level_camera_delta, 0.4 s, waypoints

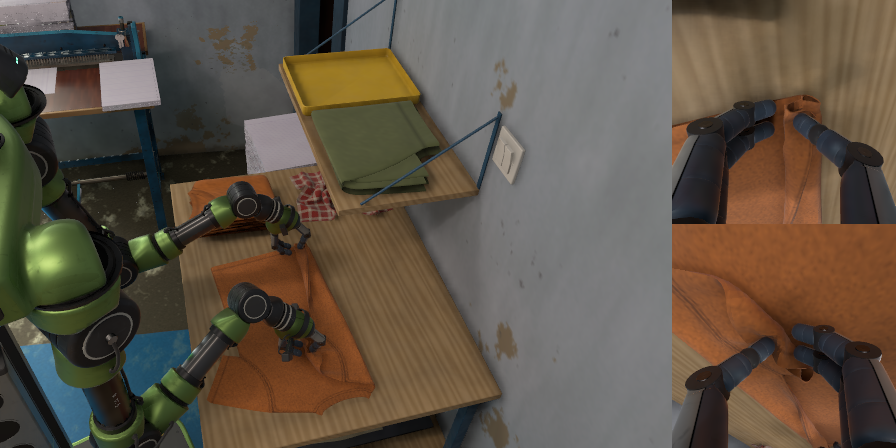R -2 1189 803, 23 96 16, -97 22 11, 16, tips 0 -17 145, 12 16 146, -12 16 146. L -45 1195 1134, 26 96 10, 95 -27 14, 16, tips 0 17 145, 12 -16 146, -12 -16 146. Base. Camera 2057, 4 70 72, 100 -6 0

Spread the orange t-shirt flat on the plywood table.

R492499499490497510516t500492501i500508500m500507500 L492498499495502512520t500509501i500489500m500488501 B500500500
